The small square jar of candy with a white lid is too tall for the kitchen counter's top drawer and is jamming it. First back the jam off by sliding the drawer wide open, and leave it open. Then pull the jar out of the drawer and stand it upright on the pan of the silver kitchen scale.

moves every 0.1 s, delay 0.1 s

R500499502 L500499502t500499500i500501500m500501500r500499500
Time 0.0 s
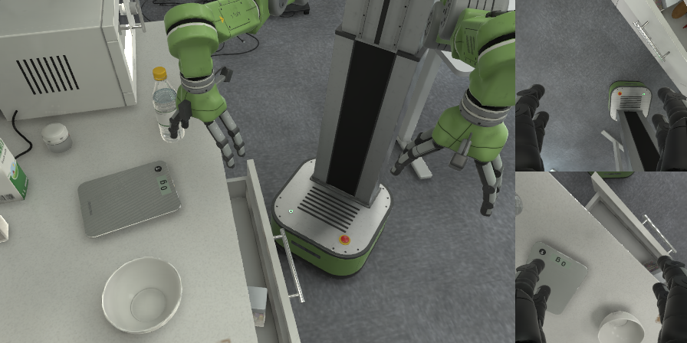C550 R475656399500600500584500446126t518426647i518574647m482574647r482426647e504609469 L578635358500600500416500554126t518574647i518426647m482426647r482574647e599600427

L499502502500499501500t500494500i500506500m500506500r500494500
L496507503500498503500t500488500i500512500m500512500r500488500
L493515505501497506500t500489500i500512500m500512500r500488500
L490524506502495509500t500491500i500511500m500511500r500489500
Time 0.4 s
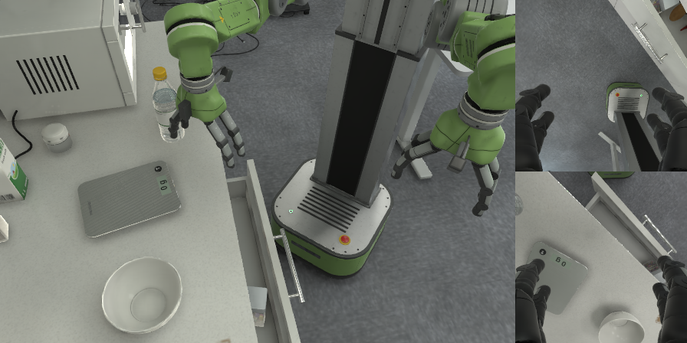C550 R475656399500600500584500446126t518426647i518574647m482574647r482426647e504609469 L577638358497600500415497553114t518565647i518435647m482435647r482565647e599601427

L487532507502493512500t500494500i500511500m500511500r500489500
L485537508503492515500t500495500i500511500m500511500r500489500
L484540508503491516500t500495500i500511500m500511500r500489500
L483541508503491516500t500493500i500511500m500511500r500489500
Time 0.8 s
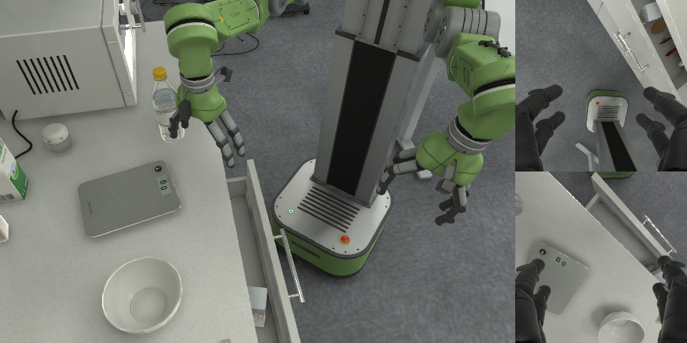C550 R475656399500600500584500446126t518426647i518574647m482574647r482426647e504609469 L570652360478597503412479543092t518556647i518448647m482448647r482552647e601612430

L483541509503491516500t500492500i500511500m500511500r500489500
L482541509502491516500t500491500i500512500m500512500r500488500
L482542509502490517500t500491500i500512500m500512500r500488500
L483542509503490517500t500491500i500505500m500505500r500495500
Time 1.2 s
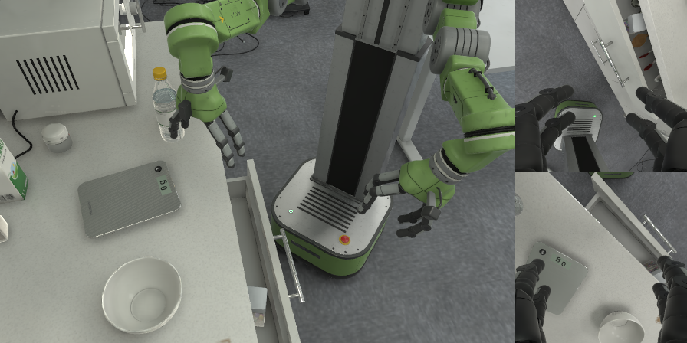C550 R475656399500600500584500446126t518426647i518574647m482574647r482426647e504609469 L562670363456590502415457530069t518547647i518462647m482462647r482538647e604626436

L483542509503491516500t500492500i500505500m500505500r500495500
L482542508502491516500t500490500i500503500m500503500r500497500
L482542508502491516500t500497499i500507499m500507499r500493499
L482542509503490517500t500489497i500520495m500520495r500480495
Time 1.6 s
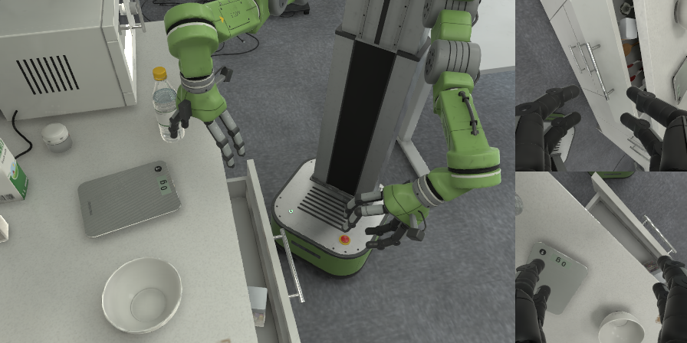C550 R475656399500600500584500446126t518426647i518574647m482574647r482426647e504609469 L554688366436577499424437516052t518535647i518468647m482468647r482532647e607637443

L482542509502490517500t500496500i500501500m500501500r500499500
L482542509502490516500t500492499i500506499m500506499r500494499
L482542509502491516500t500501501i500490502m500490502r500510502
L481542509502491516500
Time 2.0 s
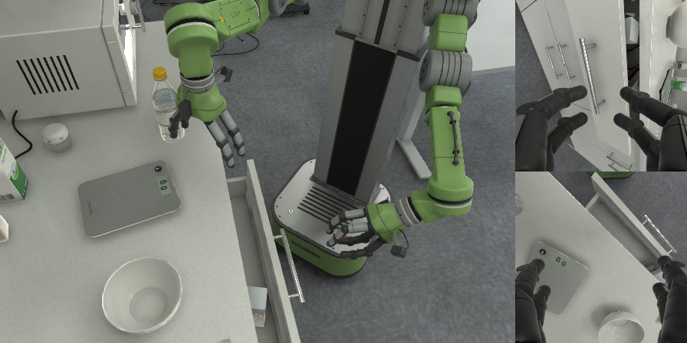C550 R475656399500600500584500446126t518426647i518574647m482574647r482426647e504609469 L545706369420559492440420503036t518528646i518476645m482476645r482524646e608647448

L483540509502491515500t500503501
L485534508502491513500
L488526506502493510500
L492518504501496507500
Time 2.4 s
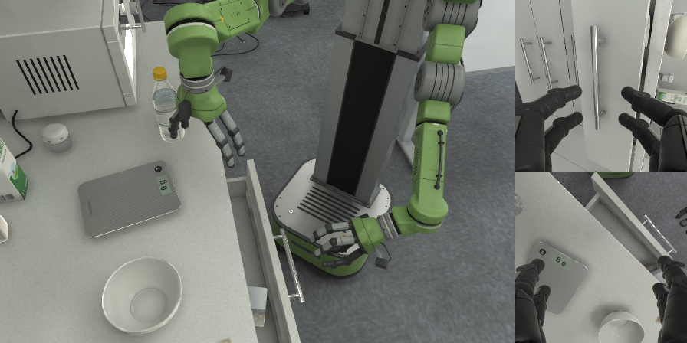C550 R475656399500600500584500446126t518426647i518574647m482574647r482426647e504609469 L538721372411542483458409494045t518531647i518469646m482469646r482531646e607655449

L495510503500498504500
L498503502500499502500
hold
Le500508506
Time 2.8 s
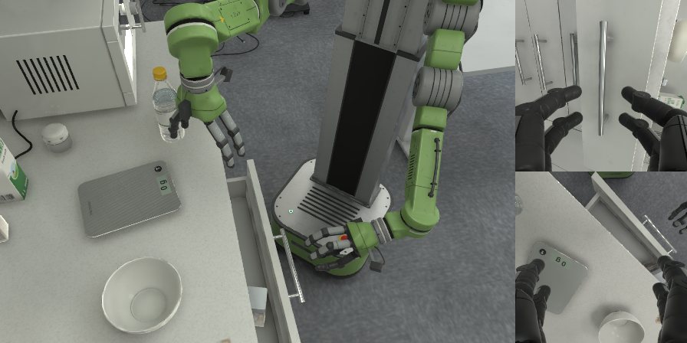C550 R475656399500600500584500446126t518426647i518574647m482574647r482426647e504609469 L536725372409538481463407492046t518531647i518469646m482469646r482531646e606658447

Le501508504
hold
hold
hold
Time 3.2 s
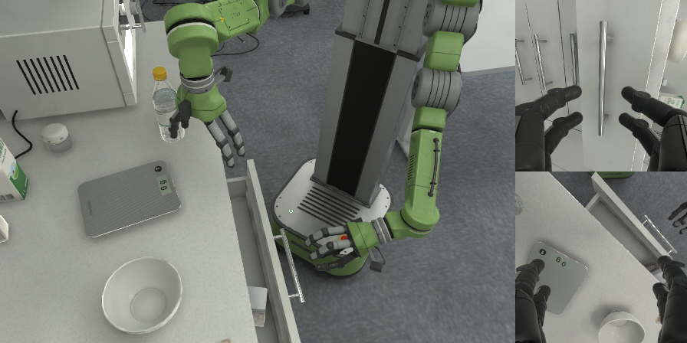C550 R475656399500600500584500446126t518426647i518574647m482574647r482426647e504609469 L536725372409538481463407492046t518531647i518469646m482469646r482531646e607660448

hold
hold
L500498502
hold
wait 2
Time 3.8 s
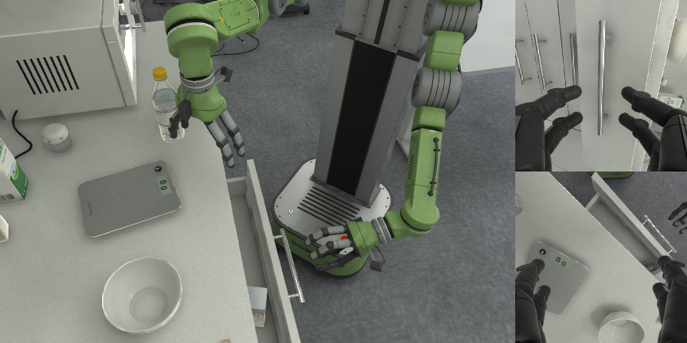C550 R475656399500600500584500446126t518426647i518574647m482574647r482426647e504609469 L536725373409538481463407492046t518531647i518469646m482469646r482531646e607660449

L496501500t500495500i500505500m500505500r500495500
L490504498
L482507497t500495500i500505500m500505500r500495500
L476509496t500495500i500505500m500505500r500495500
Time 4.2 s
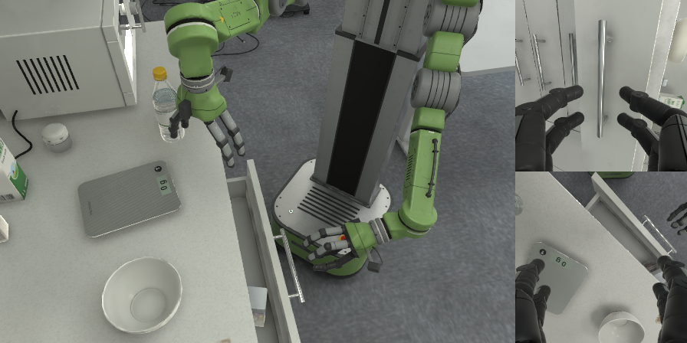C550 R475656399500600500584500446126t518426647i518574647m482574647r482426647e504609469 L534726372409537481463407492039t518527647i518472646m482472646r482528646e606660447

L475509495t500498499i500503499m500503499r500497499
L477508496t500491498i500513497m500513497r500487497
L482506498t500496500i500504500m500504500r500496500
L488504499i500503501m500503501r500497501
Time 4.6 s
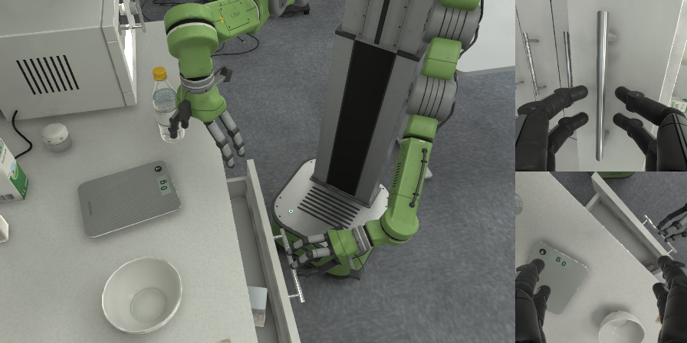C550 R474656399500600500584500446126t518426647i518574647m482574647r482426647e504609469 L524730370409537481464407492028t518522646i518478645m482478645r482522645e600659439

L495502500t500498502i500501502m500501502r500499502
Lt500496501i500503501m500503501r500497501
Lt500495500i500505500m500505500r500495500
Lt500494500i500505500m500505500r500495500
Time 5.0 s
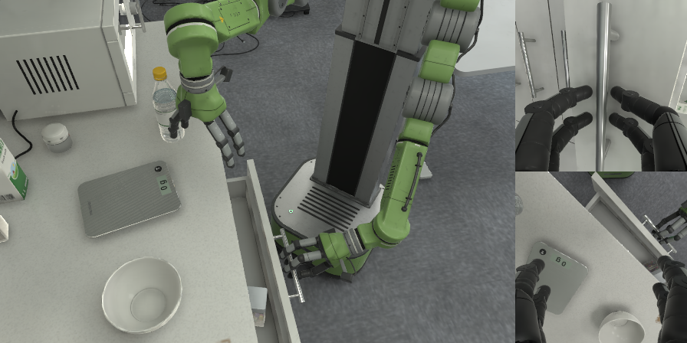C550 R475656399500600500584500446126t518426647i518574647m482574647r482426647e504609469 L521732369409537481463407492019t518517647i518483647m482483647r482517647e598658437

Lt500494500i500505500m500505500r500495500
Lt500495500i500505500m500505500r500495500
Lt500494500i500505500m500505500r500495500
Lt500494500i500505500m500505500r500495500
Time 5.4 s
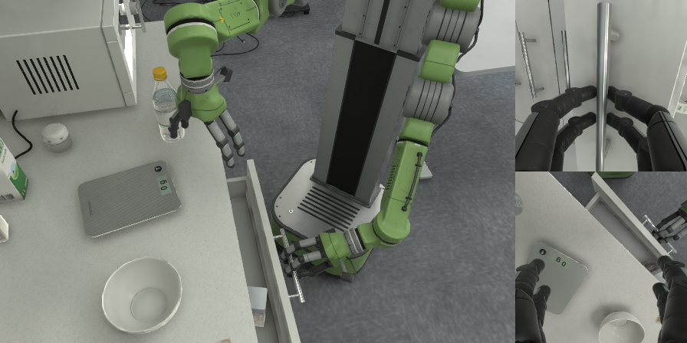C550 R475656399500600500584500446126t518426647i518574647m482574647r482426647e504609469 L521732369409538481463407492006t518510647i518488647m482488647r482512647e598658437

L503498502i500505500m500505500r500495500
L509499503t500496498i500505498m500505498r500495498
L517500505t500487493i500517491m500517491r500483491
L525500507t500477486i500528482m500528482r500471481
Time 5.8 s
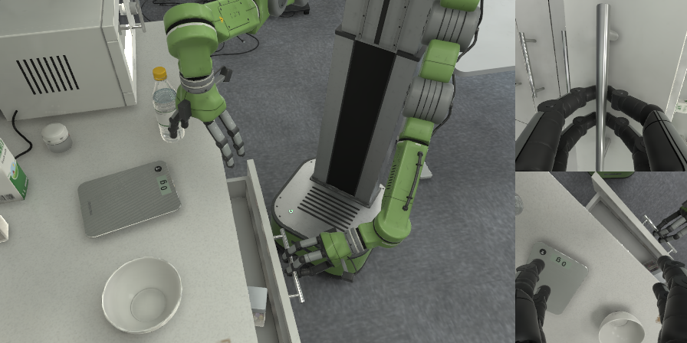C550 R474656399500600500584500446126t518426647i518574647m482574647r482426647e504609469 L522731369409538481463407492000t518508648i518493647m482493647r482508647e599659437

L535499509t500474483i500532478m500532478r500467477
L543499510t500476485r500472481
L548499510t500475485i500531479m500531479r500470480
L552499511
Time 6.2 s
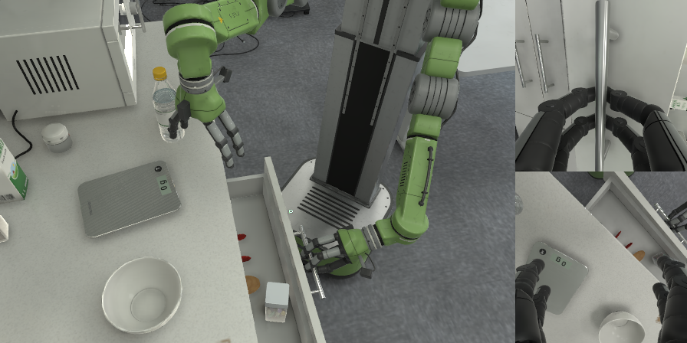C550 R474656399500600500584500446126t518426647i518574647m482574647r482426647e504609469 L534732372410538481463407492000t518505646i518495645m482495645r482504644e605661444

L555499512
L555499512
L555499512
L554499512r500470479
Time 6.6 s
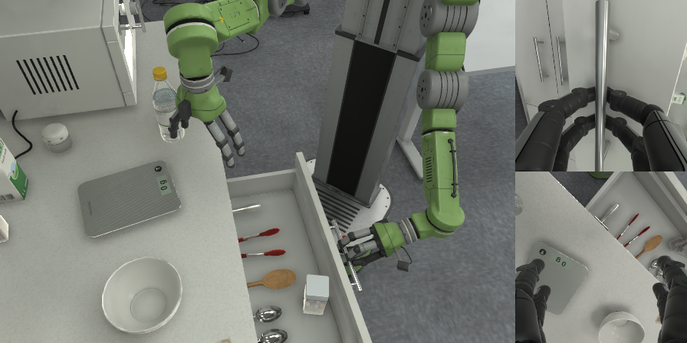C550 R474656399500600500584500446126t518426647i518574647m482574647r482426647e504609469 L557732377409538480463407492000t518505646i518495645m482496645r482503645e612661451

L554499512m500532478
L554499512t500478487i500529482m500529481r500472482
L551498511t500491495i500513494m500514493r500488494
L546498510t500502500i500497501m500498501r500503501
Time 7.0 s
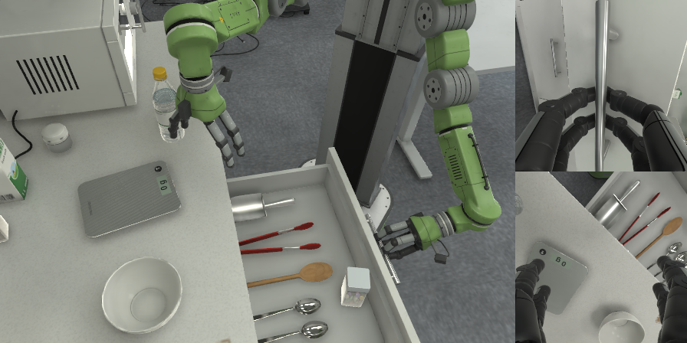C550 R474656399500600500584500446126t518426647i518574647m482574647r482426647e504609469 L580732382409537480463407492000t518505646i518495645m482495646r482504645e618661453

L538499508t500508500i500491501m500492500r500509501
L531499507t500513500i500485501m500487500r500514501
L523499506t500517500i500481500m500483500r500517501
L516499504t500519500i500483501m500484501r500519500
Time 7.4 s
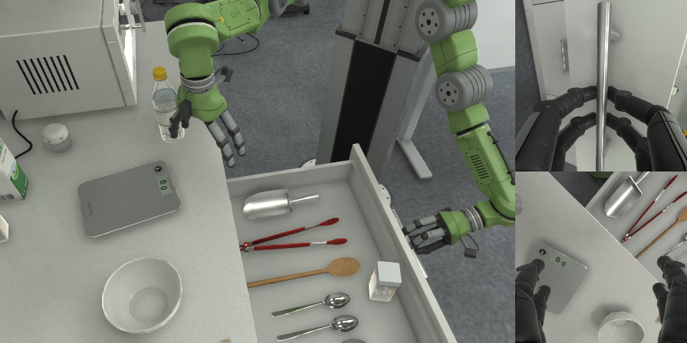C550 R475656399500600500584500446126t518426647i518574647m482574647r482426647e504609469 L597731385409537480464407492009t518513646i518488646m482488646r482513646e624660451

L509499502i500490500r500515499
Lt500505500r500506500
Lt500499500
Lr500498500
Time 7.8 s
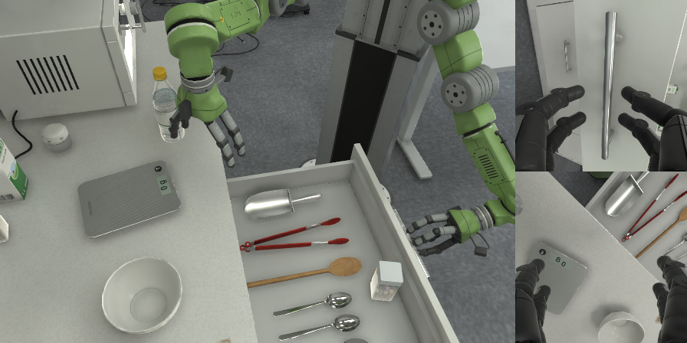C550 R475656399500600500584500446126t518426647i518574647m482574647r482426647e504609469 L602731386409537481463407492042t518531647i518473647m482473647r482531646e627659450

Lt500498500r500498500
hold
L502498502t500504500i500495500m500495500r500503500
L507496503t500510500i500490500m500489500r500510500
L514492504t500515500i500485500m500484500r500515500
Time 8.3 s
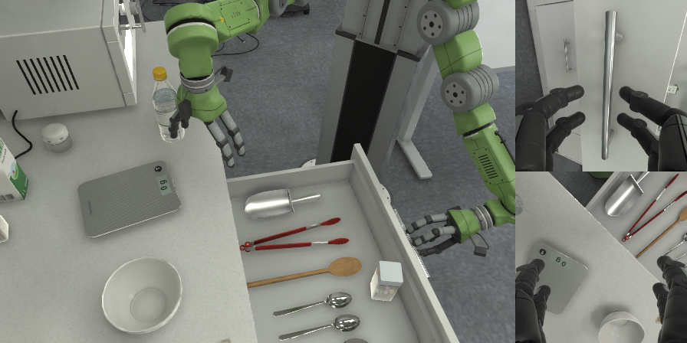C550 R475656399500600500584500446126t518426647i518574647m482574647r482426647e504609469 L602731386409538481463407492042t518529647i518471646m482472647r482529646e627659450

L523486506498502500500
L526480506494504499500
L517476504490508498500
L506474502487511498500
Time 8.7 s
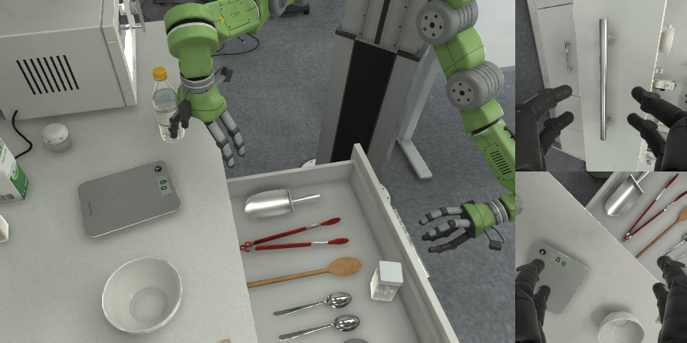C550 R475656399500600500584500446126t518426647i518574647m482574647r482426647e504609469 L610726388409537481462407497070t518543647i518458646m482457647r482543647e630657450

L502473501485512498500i500499500
L501473501485512498500
L501473501485512498500e498494500
L501473500485511498500
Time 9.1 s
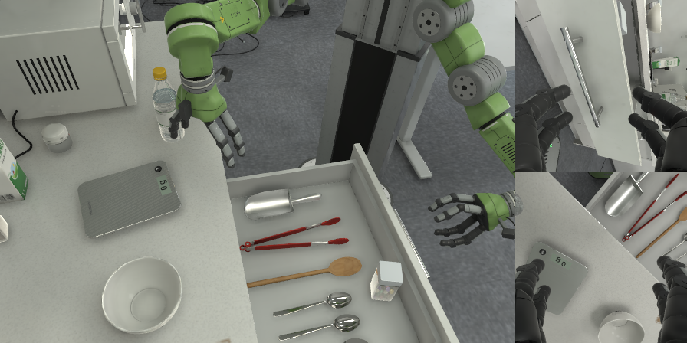C550 R475656399500600500584500446126t518426647i518574647m482574647r482426647e504609469 L612715389408538488460411522071t518544647i518456646m482456647r482543646e629654450

L502473501485512498500
L501474501485512498500
L498476499485512498500
L495479496485512499500
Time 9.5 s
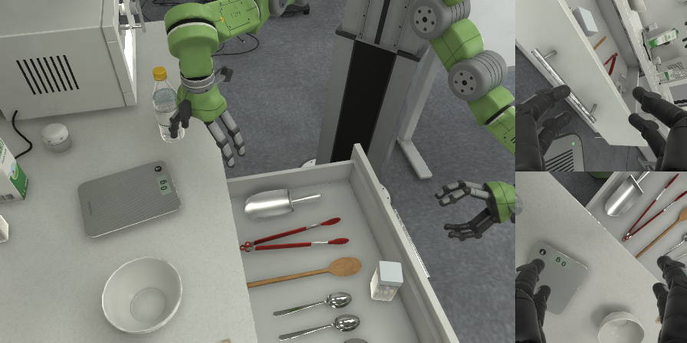C550 R475656399500600500584500446126t518426647i518574647m482574647r482426647e504609469 L613704389409541495462421548072t518544647i518456646m482456647r482543646e628650451

L491484492485512499500
L487488488485511498500
L482492483485511498500
L479496480485511498500
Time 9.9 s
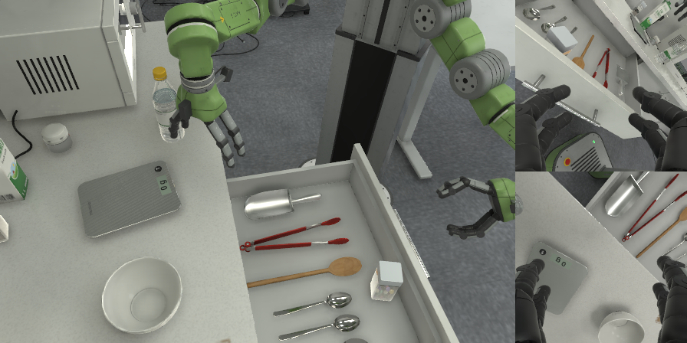C550 R475656399500600500584500446126t518426647i518574647m482574647r482426647e504609469 L609697385410543501470436571072t518544647i518456646m482456647r482543646e627648448

L477498479485511497500
L477498479484511497500
L477499479484511498500
L476499479485511498500
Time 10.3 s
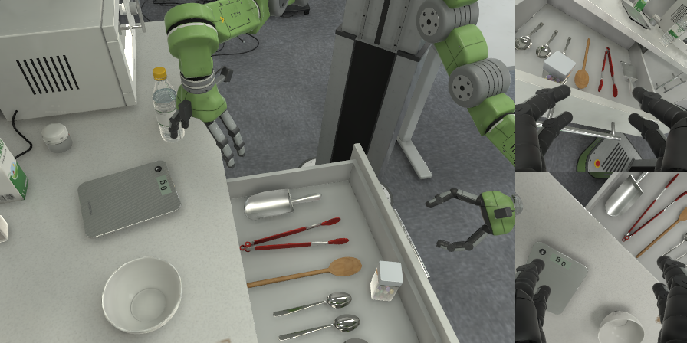C550 R475656399500600500584500446126t518426647i518574647m482574647r482426647e504609469 L600696376412548507482455587072t518544647i518456646m482456647r482543646e626650441

L476498479485510497500
L476498479484510497500
L477499479484510497500
L477498479485510497500
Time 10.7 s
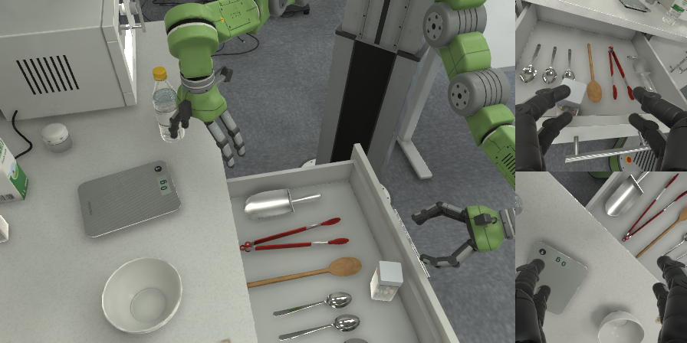C550 R475656399500600500584500446126t518426647i518574647m482574647r482426647e504609469 L590696366416553510496476597072t518544647i518456646m482456647r482543646e623650433

L479498482486509498500
L483498486489508498500
L488499490492506498500
L493499494494503499500
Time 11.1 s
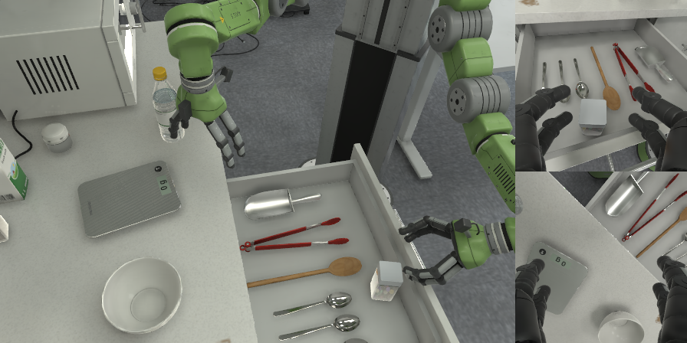C550 R475656399500600500584500446126t518426647i518574647m482574647r482426647e504609469 L581696357419558511511495599072t518544647i518456646m482456647r482543646e620648426

hold
L499498501
hold
hold
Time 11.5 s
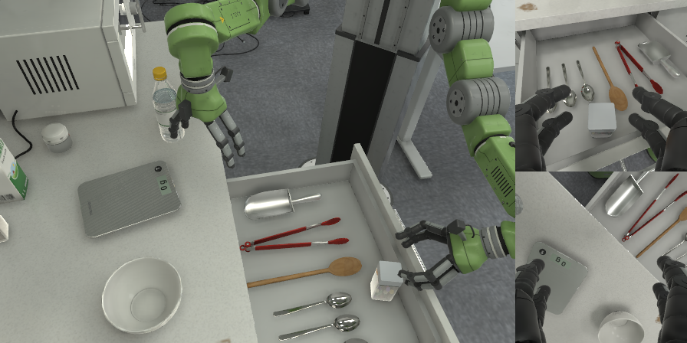C550 R475656399500600500584500446126t518426647i518574647m482574647r482426647e504609469 L579696355420559511513500599072t518544647i518456646m482456647r482543646e619648425

L498505502500499500500t500496500i500504500m500504500r500497500
L496511503500498500500i500505500m500505500r500495500
L493518505500496500500t500490499i500515498m500515498r500485498
L492523505500496500500t500499500i500502500m500502500r500498500
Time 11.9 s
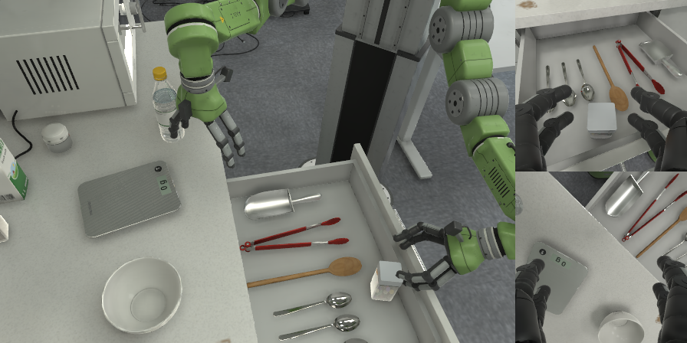C550 R475656399500600500584500446126t518426647i518574647m482574647r482426647e504609469 L578699355420559510512500599066t518541647i518459646m482459647r482541646e619649425

L491523505500497500500i500498500m500498500r500502500
L492519503t500498501i500501501m500502501r500499501
L494515502t500495500i500505500m500505500r500495500
L495511501i500505500m500505500r500495500
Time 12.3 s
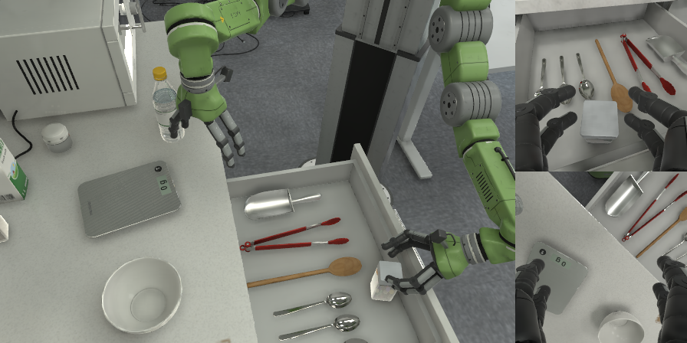C550 R475656399500600500584500446126t518426647i518574647m482574647r482426647e504609469 L575708357419559507508499600060t518538647i518463646m482463647r482537646e617652427

L497506502t500495500i500505500m500505500r500495500
L499501502t500499500i500501500m500501500r500499500
Lt500493499i500510499m500510498r500490499
Lt500487496i500519495m500520494r500481495
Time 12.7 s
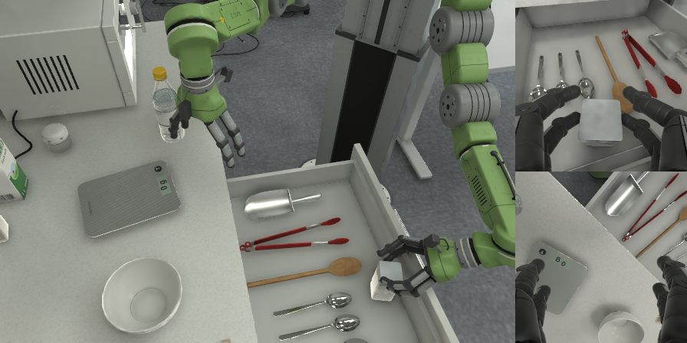C550 R475656399500600500584500446126t518426647i518574647m482574647r482426647e504609469 L573712356419559507508500600048t518532647i518469646m482468647r482532646e617653427

Lt500483495i500524493m500526492r500475493
Lt500503501i500495501m500501500r500499500
Li500486504
Lm500501501
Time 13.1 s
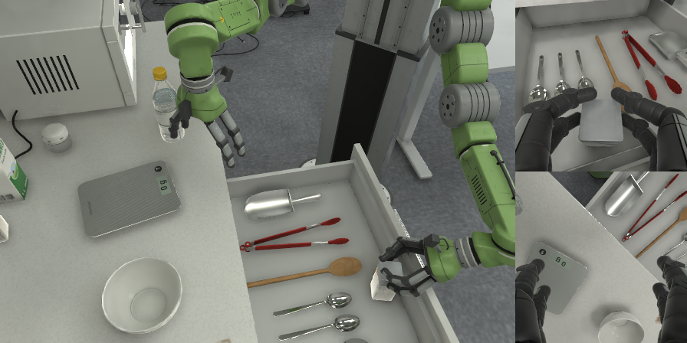C550 R475656399500600500584500446126t518426647i518574647m482574647r482426647e504609469 L573712357419559506508500600017t518519643i518487642m482470646r482530646e617653427

Lr500497500
L499498502
Lm500503500
Lm500504499r500496500
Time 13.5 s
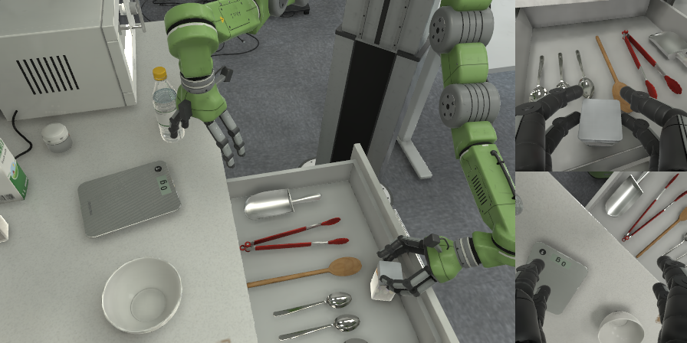C550 R475656399500600500584500446126t518426647i518574647m482574647r482426647e504609469 L573712357419559506508500600042t518529646i518471646m482469647r482531647e617653427

hold
Lm500505499
Lr500495499
L500495501
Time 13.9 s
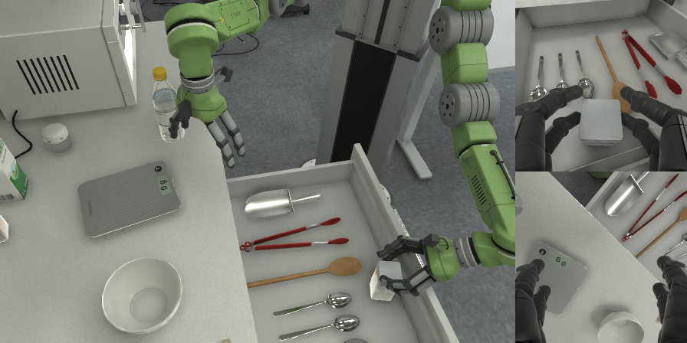C550 R475656399500600500584500446126t518426647i518574647m482574647r482426647e504609469 L573712357419559506508500600043t518529646i518471646m482469647r482531647e617653427

L500489501m500505499
L499481501r500494499
L497471501m500506498
L496461501
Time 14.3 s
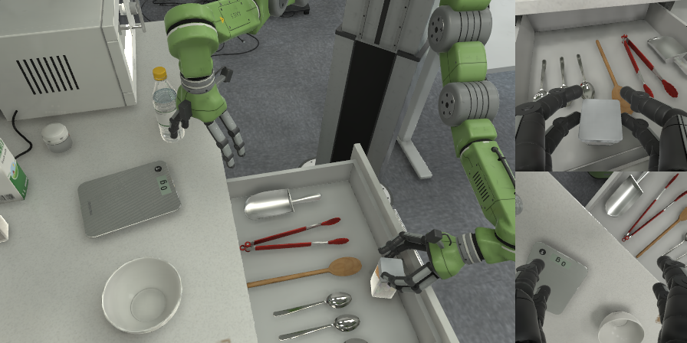C550 R475656399500600500584500446126t518426647i518574647m482574647r482426647e504609469 L573706356419559506507500600043t518529646i518471646m482469647r482531647e617653428

L494454501r500494498
L493453501500500500500m500506499r500493498
L494458500m500507499
L496467500
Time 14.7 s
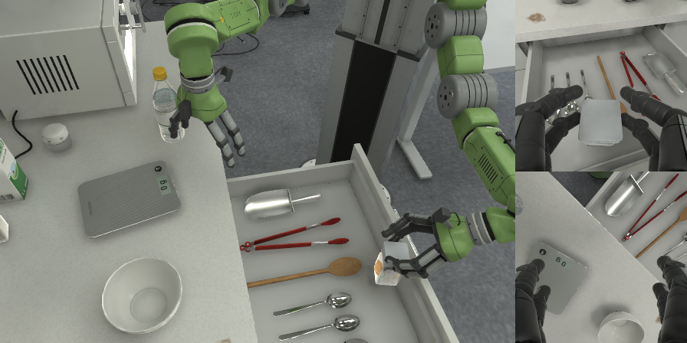C550 R475656399500600500584500446126t518426647i518574647m482574647r482426647e504609469 L571688356420560505507500600043t518529646i518471646m482469646r482530647e615650430

L497477500
L498486501m500508499r500493499
L499493501
Lr500492499
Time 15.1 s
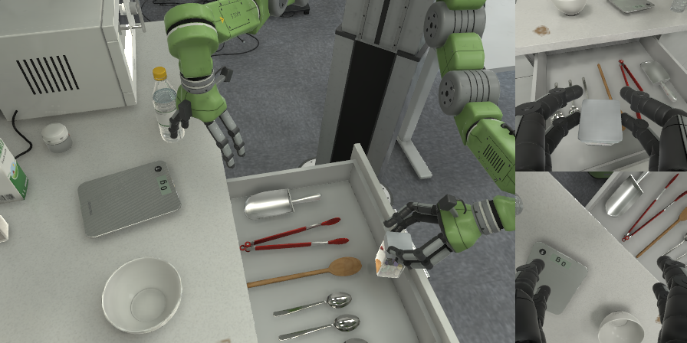C550 R475656399500600500584500446126t518426647i518574647m482574647r482426647e504609469 L570679356420559506507500600043t518529646i518471646m482469647r482530647e615646430

Lm500508499
hold
Lm500509498
Lr500491498
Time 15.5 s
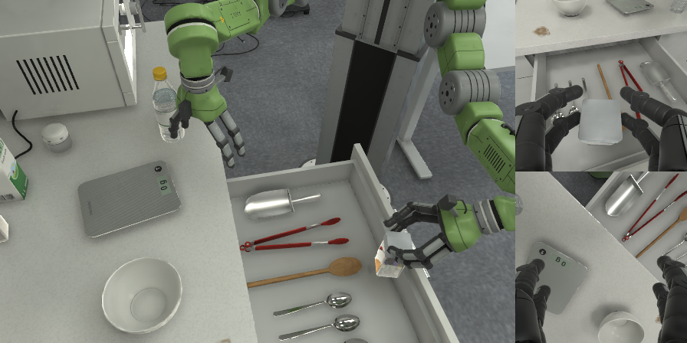C550 R475656399500600500584500446126t518426647i518574647m482574647r482426647e504609469 L570679356420559506507500600043t518529646i518471646m482469647r482530647e615646429

R498497501499500500500 L496498503
R496492501 L490497505500499500500m500509498
R491485501498501501500 L479496508500498500500
R486477500496502503500 L468495512499497500500m500510498
